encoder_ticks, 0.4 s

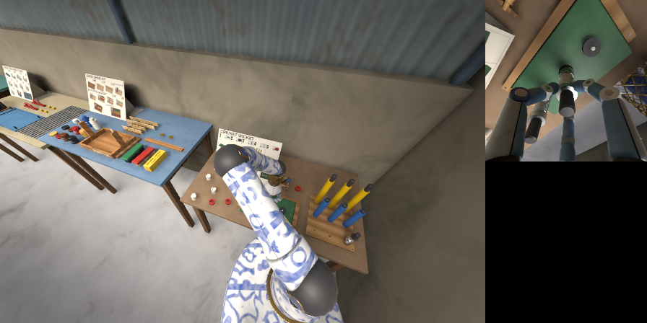R joints -43 62 -51 115 74 46 131, 464 12 121, -1 0 -100, -99 12 1, 27, tips 0 -21 146, 21 9 146, -16 15 146. Torso joints 575. Base. Camera 19 153 917, 66 2 -75, 2 -100 0
1558,2756,1465,3360,2894,2567,3538,27,0,-21,146,21,9,146,-16,15,146,575,0,0,2048

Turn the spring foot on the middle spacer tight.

1554,2758,1461,3360,2896,2572,3582,13,0,-1,136,-12,4,129,4,-11,129,575,0,0,2048
